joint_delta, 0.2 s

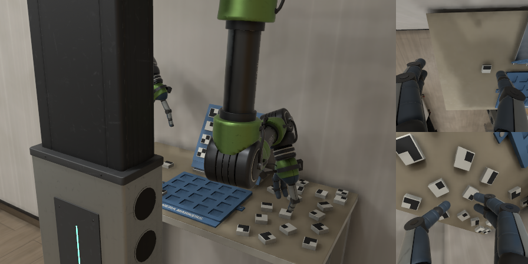R joints -6 -12 106 -27 -110 -41, 396 -236 79, 26 0 -96, 68 71 19, 43, tips 0 -31 145, 12 29 147, -12 29 147. L joints 25 37 54 36 -110 65, 613 400 158, -1 0 -100, -13 -99 0, 126, tips 0 75 145, 12 -74 147, -12 -74 147. Torso joints 775. Base. Camera -629 -540 632, 81 49 -32, 52 -85 3

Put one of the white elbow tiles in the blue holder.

R609581396419512291501t500500500i500500500m500500500 L500500499500500500500 B500500500
